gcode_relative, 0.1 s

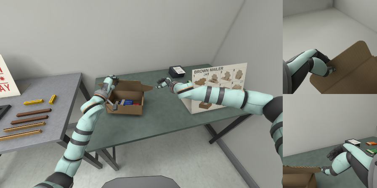R 616 -129 193, 37 71 -59, 91 -41 7, 30, tips 13 18 105, 17 60 105, 3 61 105. L 579 109 254, 82 -35 -46, -47 6 -88, 0, tips 14 -36 103, 17 -45 105, 3 -44 105. Base. Head -2 39. Camera 128 -4 597, 71 -3 -70, -4 -100 0

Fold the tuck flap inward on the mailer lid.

T1 G91 G1 X0.3 Y0.0 Z-0.2 A0.0 B0.0 C0.0 S30.6
T2 G91 G1 X-1.3 Y0.3 Z-7.1 A-0.5 B-4.0 C0.0 S0.0
